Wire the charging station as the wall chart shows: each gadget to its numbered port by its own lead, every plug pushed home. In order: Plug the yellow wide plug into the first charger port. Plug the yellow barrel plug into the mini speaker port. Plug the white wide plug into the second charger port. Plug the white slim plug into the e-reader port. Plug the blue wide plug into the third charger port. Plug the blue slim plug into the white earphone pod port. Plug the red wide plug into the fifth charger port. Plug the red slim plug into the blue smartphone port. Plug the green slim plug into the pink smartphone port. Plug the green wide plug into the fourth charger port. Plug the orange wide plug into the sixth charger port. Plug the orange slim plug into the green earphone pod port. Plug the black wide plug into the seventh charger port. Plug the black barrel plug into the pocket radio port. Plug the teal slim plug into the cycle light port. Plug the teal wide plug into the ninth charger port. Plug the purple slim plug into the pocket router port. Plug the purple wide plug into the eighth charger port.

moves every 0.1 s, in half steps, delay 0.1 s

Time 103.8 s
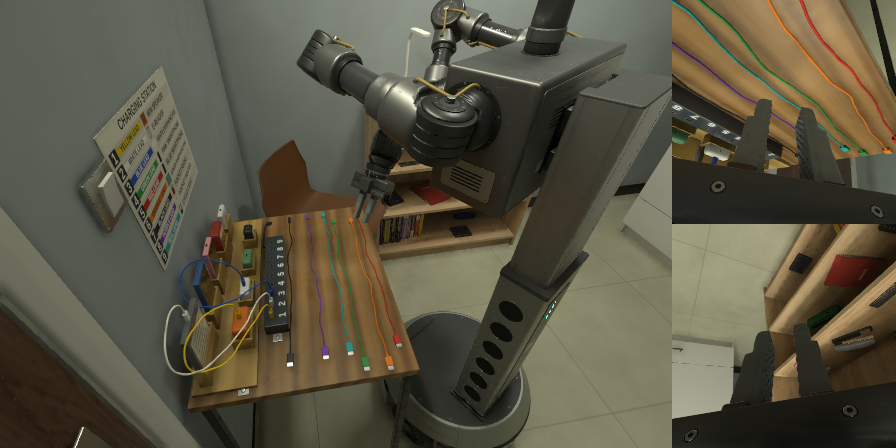C539 R596652535533587537426499567018e584546547 L511652441466587463574500433022e490551470

B500500513
B500500525
L499498496500498500500 B500500536
R496500499 B500500546
R496500501 B500500555
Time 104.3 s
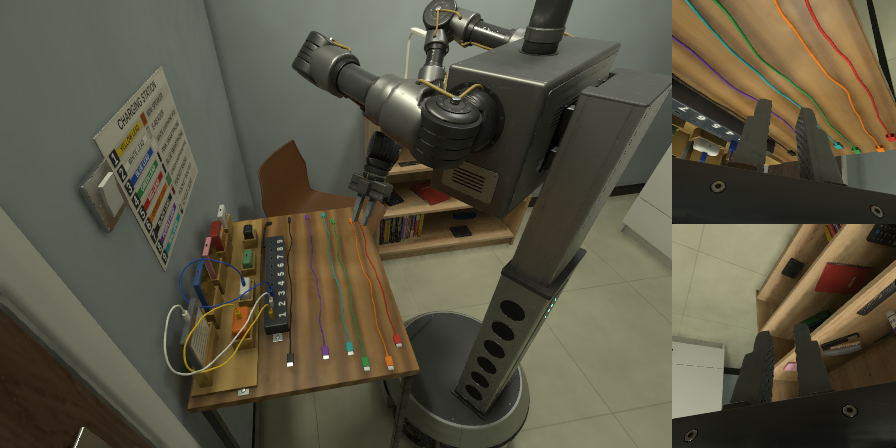C539 R588652535531587539422499562018e576546546 L510652435469587461578500438022e486551463

B500500562
R501498498 B500500570
L501500496 B500500574
R499500498 B500500580
B500500582
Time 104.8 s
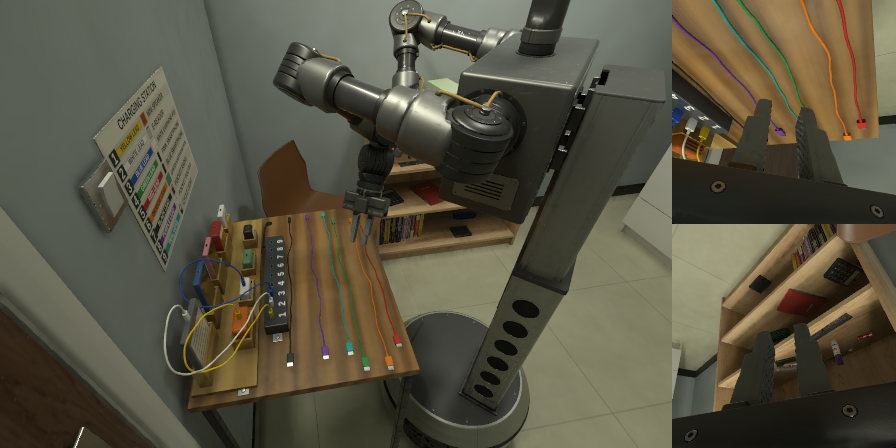C539 R562652528521587545409500542018e548546536 L509652413479587455591500458022e480551435

B500500583
B500500582
B500500580
B500500576
B500500570
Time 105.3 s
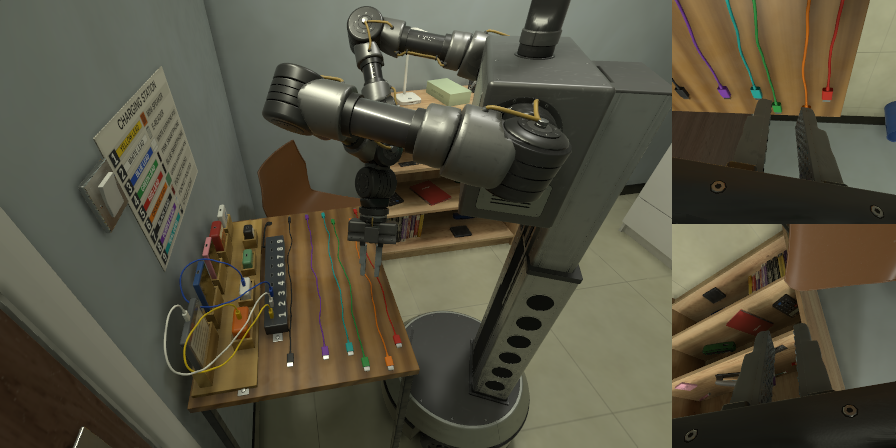C539 R532652511507587550401500514018e516547514 L515652385493587451599500487022e481551397

B500500563
B500500555
R501500502 B500500548
B500500537
R501500502 L499500502 B500500526
